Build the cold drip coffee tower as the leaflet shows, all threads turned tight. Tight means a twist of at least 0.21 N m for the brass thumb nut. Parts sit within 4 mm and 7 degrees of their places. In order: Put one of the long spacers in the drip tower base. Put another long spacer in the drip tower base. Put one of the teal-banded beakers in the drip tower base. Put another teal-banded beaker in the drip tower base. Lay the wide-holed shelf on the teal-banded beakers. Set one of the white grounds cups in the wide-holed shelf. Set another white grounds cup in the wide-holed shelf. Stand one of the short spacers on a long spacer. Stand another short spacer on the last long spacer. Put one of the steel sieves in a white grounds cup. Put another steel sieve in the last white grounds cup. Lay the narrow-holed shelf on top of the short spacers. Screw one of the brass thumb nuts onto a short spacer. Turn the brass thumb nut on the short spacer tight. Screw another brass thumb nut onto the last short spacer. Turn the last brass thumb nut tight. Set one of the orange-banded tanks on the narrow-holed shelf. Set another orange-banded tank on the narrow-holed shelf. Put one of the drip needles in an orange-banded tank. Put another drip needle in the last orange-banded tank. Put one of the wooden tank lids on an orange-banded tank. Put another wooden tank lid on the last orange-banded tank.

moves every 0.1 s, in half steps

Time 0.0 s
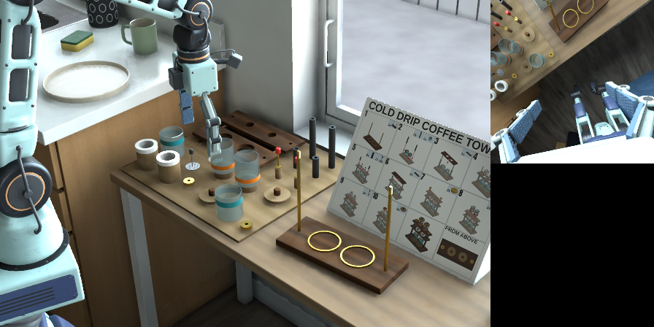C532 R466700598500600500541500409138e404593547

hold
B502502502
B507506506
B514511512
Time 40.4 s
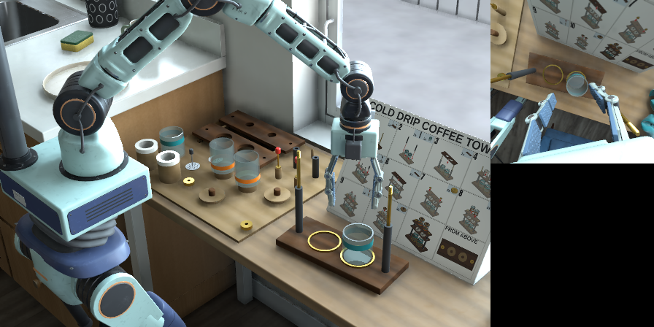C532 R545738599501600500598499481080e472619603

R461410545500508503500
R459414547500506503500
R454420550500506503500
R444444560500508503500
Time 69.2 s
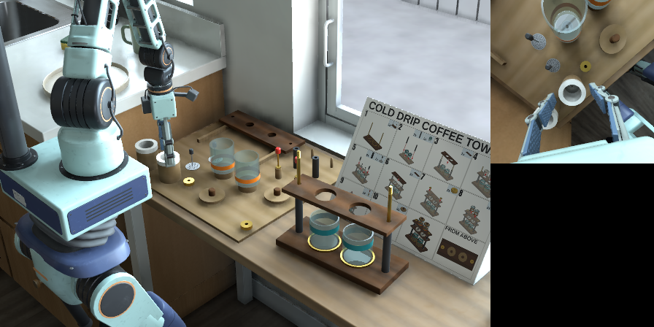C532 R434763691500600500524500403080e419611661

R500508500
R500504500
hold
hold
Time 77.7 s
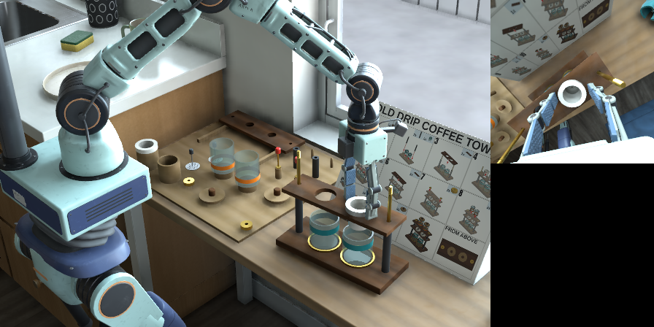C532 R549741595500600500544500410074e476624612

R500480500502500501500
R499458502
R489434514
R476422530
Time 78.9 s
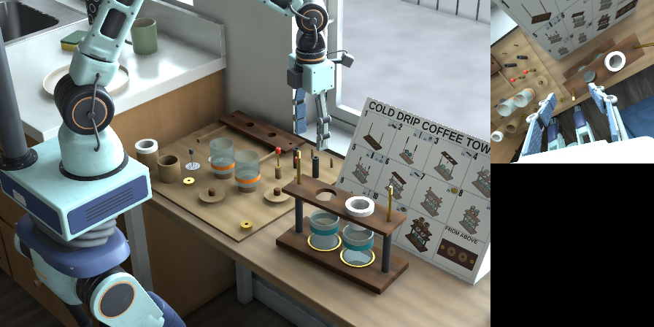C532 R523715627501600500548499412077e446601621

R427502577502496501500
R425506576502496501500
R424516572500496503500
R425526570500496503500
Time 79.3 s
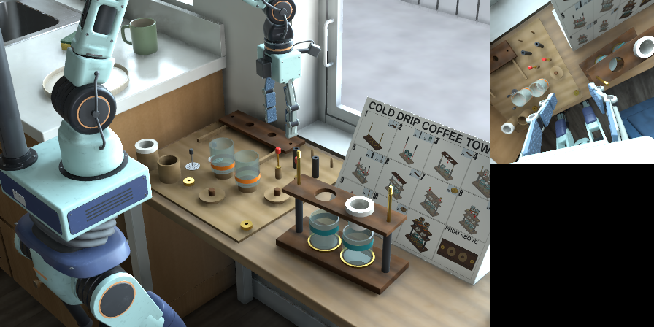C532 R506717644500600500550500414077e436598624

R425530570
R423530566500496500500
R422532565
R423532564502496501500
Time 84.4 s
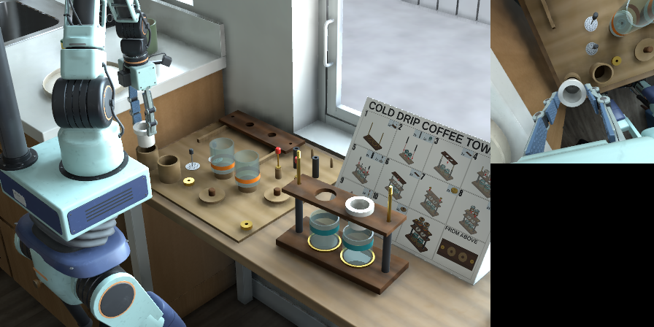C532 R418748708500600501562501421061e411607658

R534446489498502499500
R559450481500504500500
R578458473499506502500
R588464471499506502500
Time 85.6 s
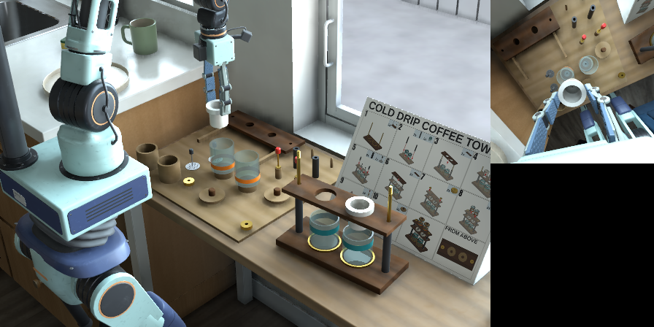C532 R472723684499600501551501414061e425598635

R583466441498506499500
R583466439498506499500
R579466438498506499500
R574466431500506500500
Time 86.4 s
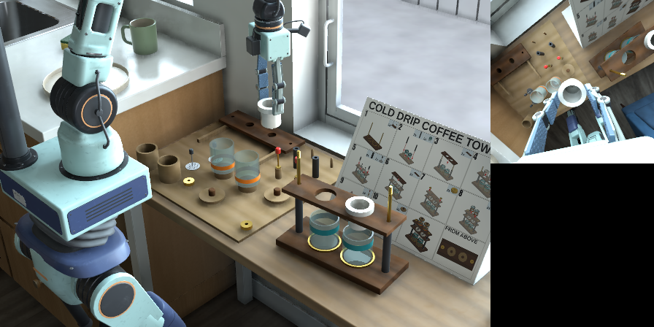C532 R505708653499600500544501410061e432597625

R567466420500506500500
R564468421500506500500e524506496
R563474419498506499500
R561480415498506499500
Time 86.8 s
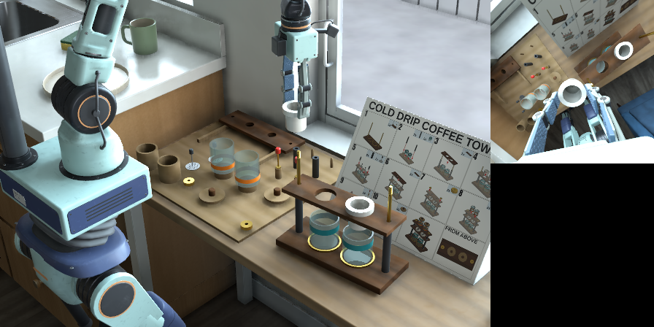C532 R519701636499600500540501408061e438598623

R557488410498506499500
R550502409498506499500
R540534419498506499500
R531566433
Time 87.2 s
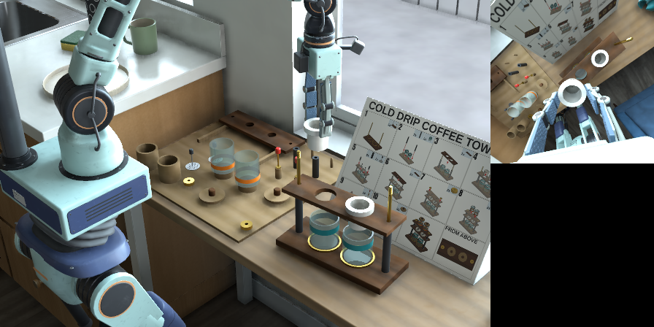C532 R529706617499600500536500407061e447601621

R521586452500504497500
R514584467
R507566482
R502544491500500500500
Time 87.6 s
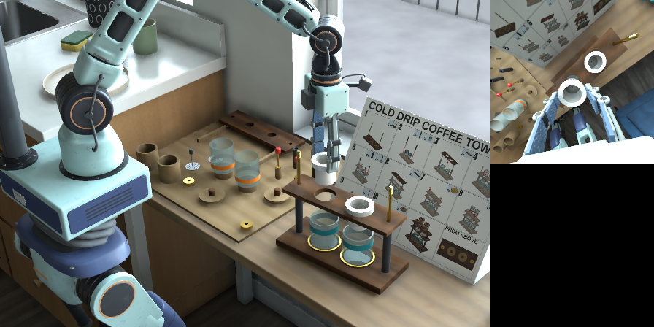C532 R531722610500600500534500406061e456607620

R500526497
R500514500
R500508500
R500504500
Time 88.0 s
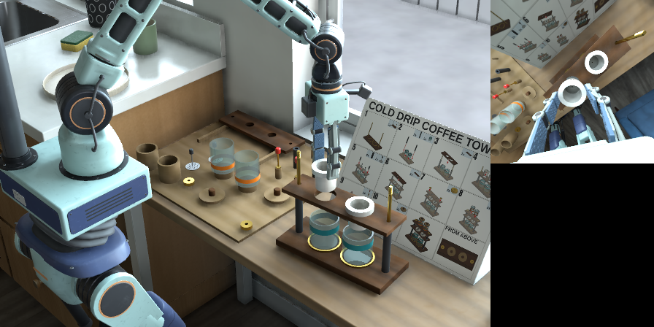C532 R532725610500600500534500406061e458608620

hold
R500500500
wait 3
R500502500
R500506500
R498510499
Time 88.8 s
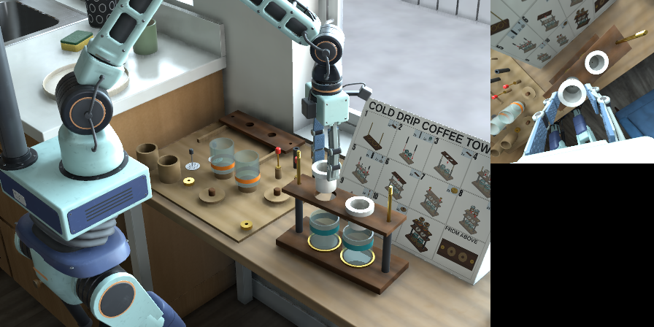C532 R532726610500600500534500406061e458609620

R498510499
R500510500
R500510500
R500506500
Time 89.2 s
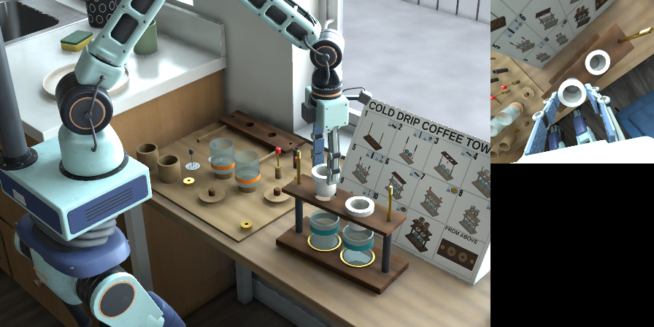C532 R531729610500600500534500406061e459609620

R500502500
hold
hold
R500514500
R500530500
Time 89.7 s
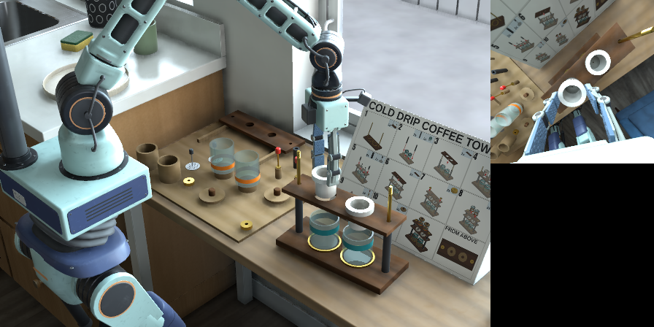C532 R532730610500600500534500406061e460610620

R500544500
R500546500
R499538502
R500524500
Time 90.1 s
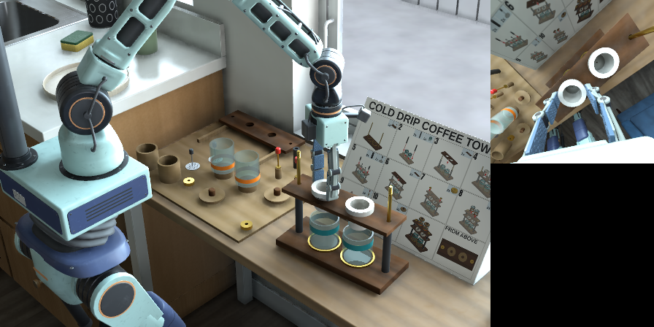C532 R532739610500600500534500406061e464614621

R498512499
R498506499
R500504500
hold
hold
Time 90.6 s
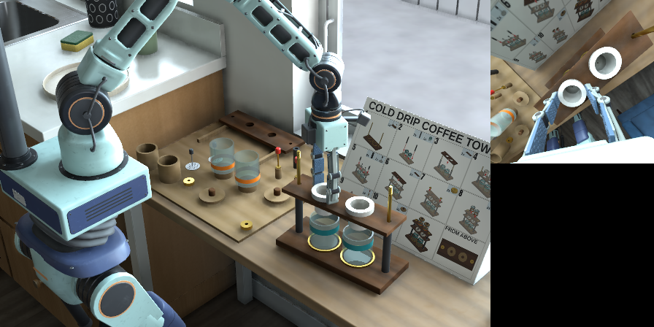C532 R531741610500600500534500406061e465614621

R500500500
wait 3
R500500500500500500513
hold
hold
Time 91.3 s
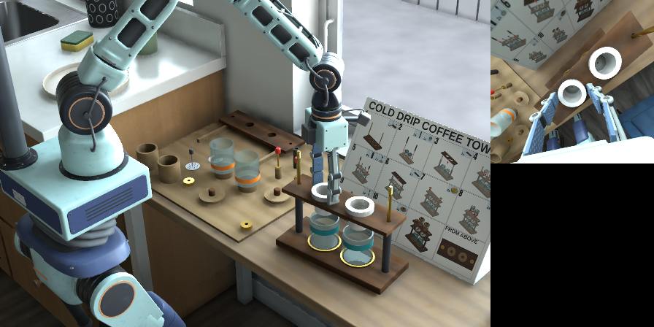C532 R531741610500600500534500406074e465614621

hold
hold
hold
R500480500
R501462508500500500495
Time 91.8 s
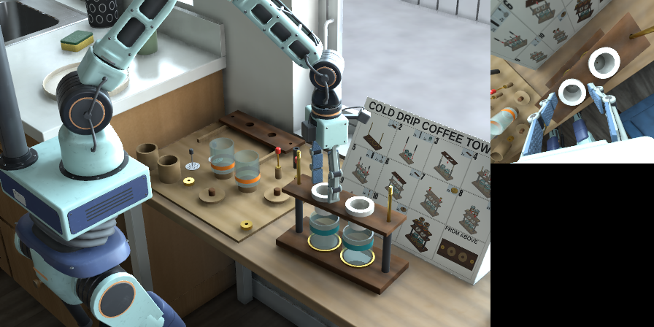C532 R532738610500600500534500406074e464614621

R500458541500496500500
R500466577500492500491
R500484598500488500500
R500500605499486502493
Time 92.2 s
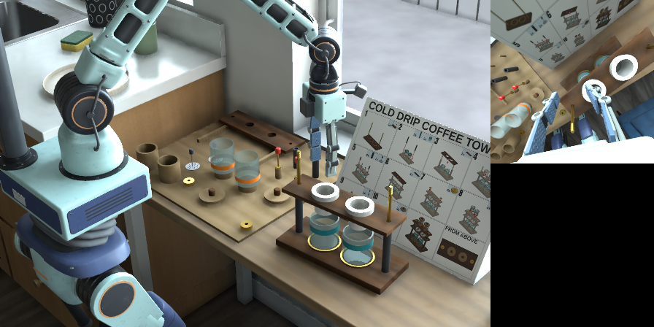C532 R531732627500600500541500409062e460611626

R501510607499486502500
R501512609500488500494
R500510608501488498500
R498512607501488498494
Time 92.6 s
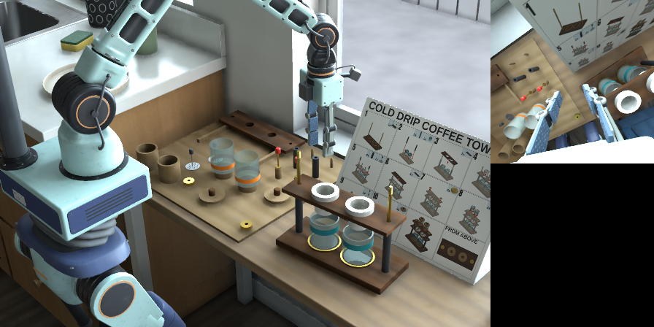C532 R532735651500600500549500413050e460615636

R500522605500488500500
R501532601500488500494
R500544595503488500500
R499554590503488500496
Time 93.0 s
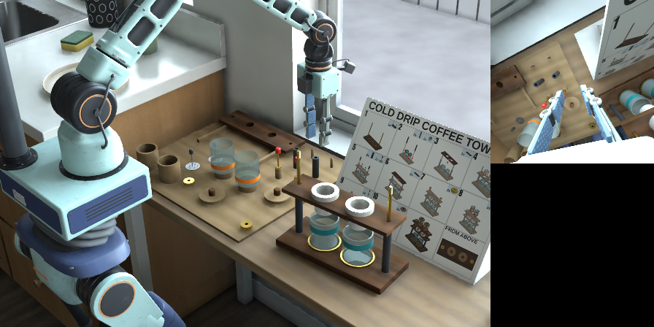C532 R532743673499600500557500418039e463623646

R501560578501490498500
R500562567501492498500
R500552544
R502538523501498498500
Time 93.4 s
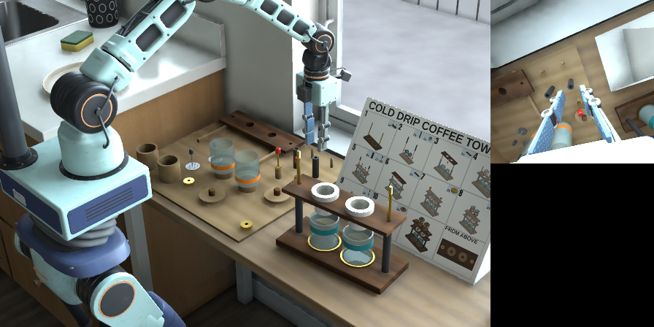C532 R532755685500600499561500421037e466634654

R500522510
R499512504
R499508502
R500506500
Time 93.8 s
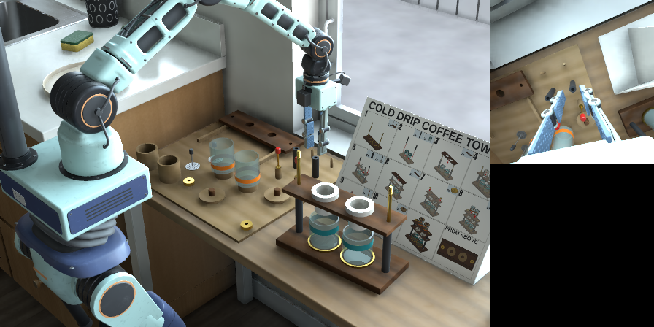C532 R532758686500600500561500421037e467637655

hold
hold
hold
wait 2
R501520498
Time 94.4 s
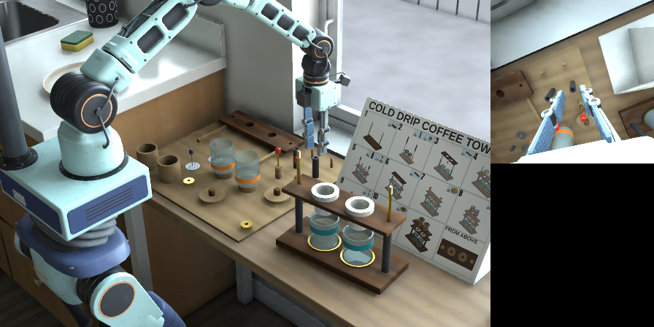C532 R532758686500600500561500421037e467637655

R501542498
R501548498
R500540500500498500500
R498524499
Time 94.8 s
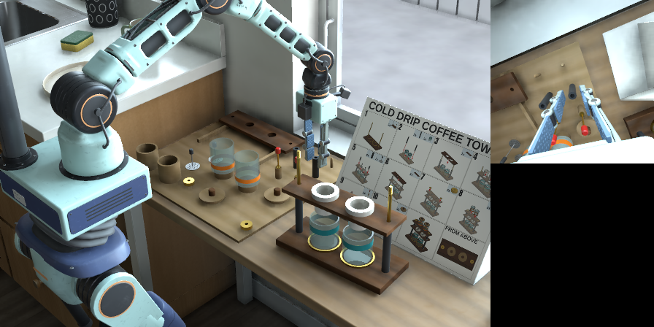C532 R532768686500600500562500421037e470642656

R498514499
hold
hold
R500500500500500500471
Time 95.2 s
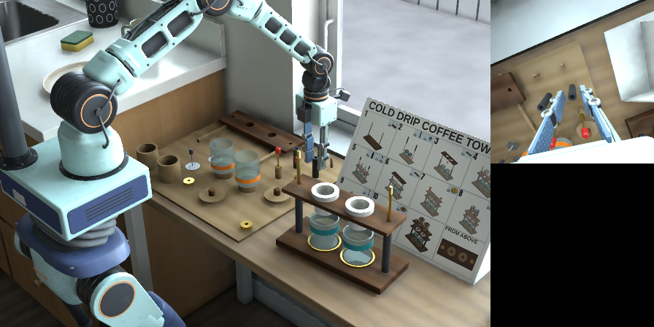C532 R532769686500600500562500421037e470643657

hold
hold
hold
hold
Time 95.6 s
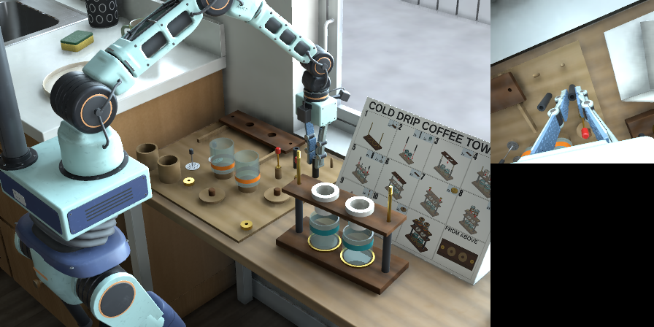C532 R532769686500600500562500421017e470643657

hold
hold
hold
R501478498
R501458498
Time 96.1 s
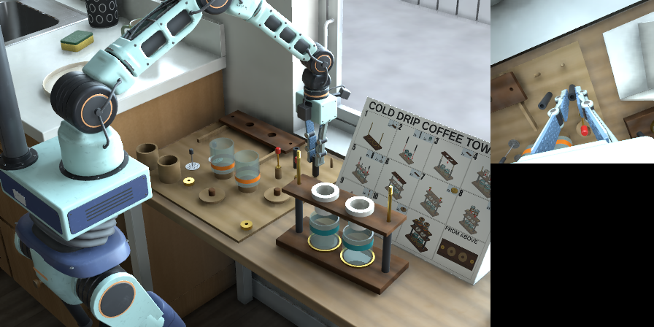C532 R532766686500600500562500421017e470642656

R501442498
R501436496
R507430482
R509426466e485458477
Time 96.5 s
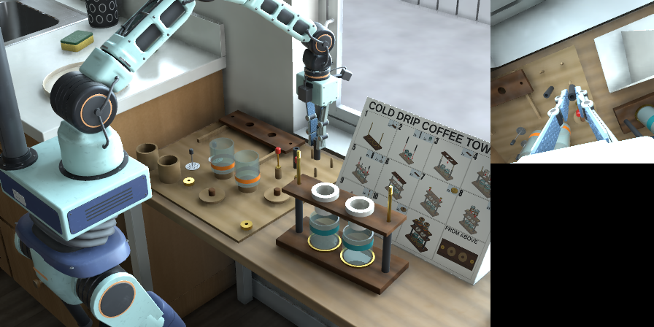C532 R533751683500600500562500422017e467634653

R515420450e487454469
R519418438502498501500e489454460
R521418430e491456454
R522420428499498502500
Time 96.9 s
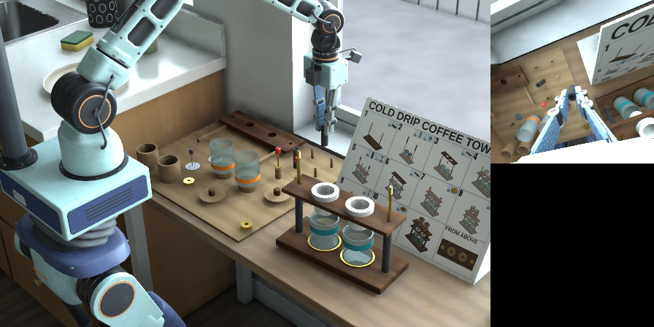C532 R537733669500600501563501422017e463623645

R526432421
R527448409499496502500
R531460399
R532466397500498500500
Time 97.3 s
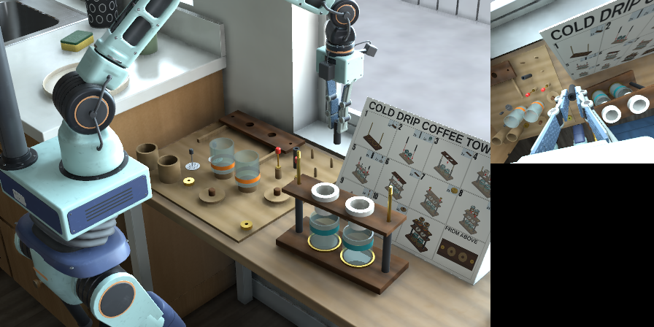C532 R543722649499600501564501423017e464617634

R532470400498498499500
R533468398498496499500
R533468396
R532470397500498500500
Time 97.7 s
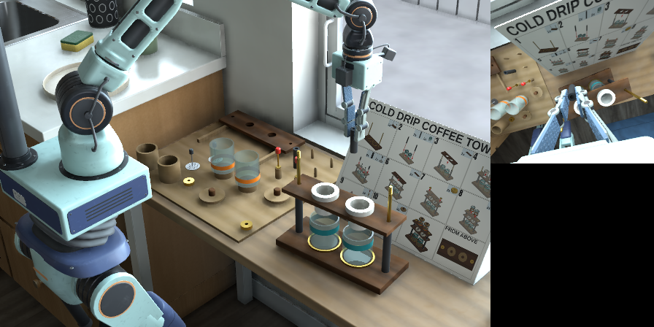C532 R550715626500600500566500425017e467616624

R532470397500496500500
R532470397
R532470397498498499500
R531472399498498499500
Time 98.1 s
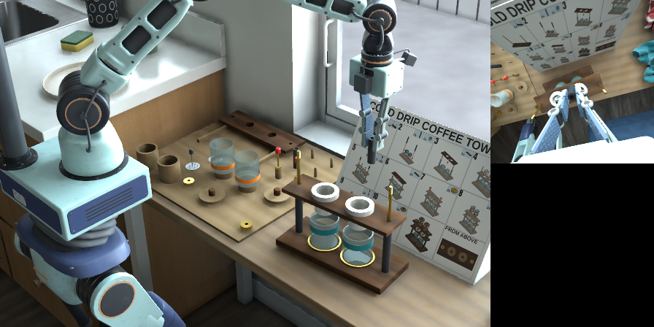C532 R557708603500600500568500426017e471619614

R531474399500496500500
R529482407
R524496426
R515508453498498499500
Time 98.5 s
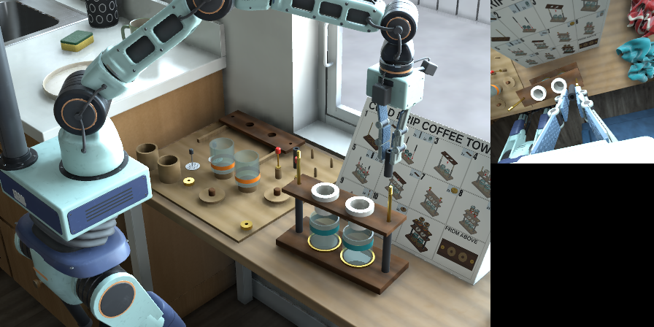C532 R562706585499600501569501428017e477625604

R507512475
R503510490
R500510497
R500506500
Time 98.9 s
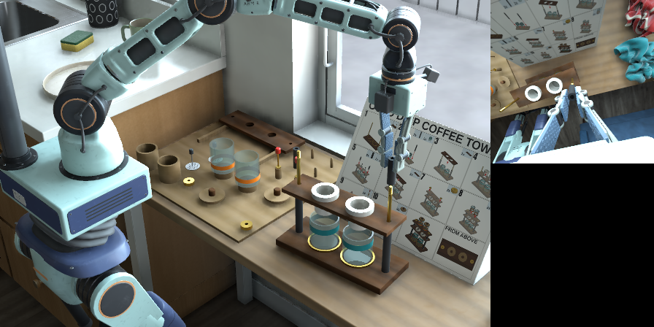C532 R563708583500600500570500428017e478626602

hold
R500500500
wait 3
R500502500
R500508500
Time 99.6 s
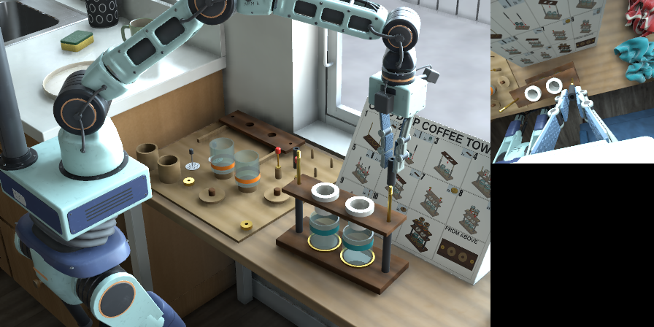C532 R563708583500600500570500428017e478626602

R500512500
R500512500
R500510500
R500510500
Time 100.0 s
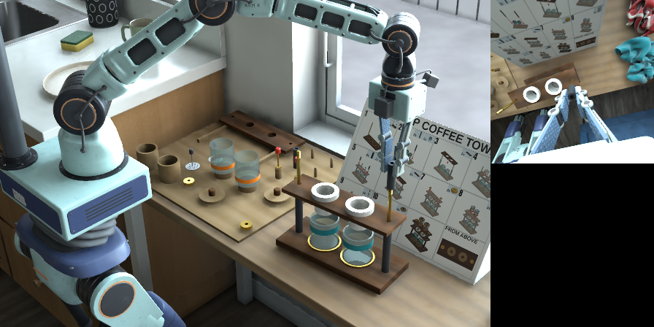C532 R563711583500600500570500428017e478627602

R500508500
hold
hold
R500516500
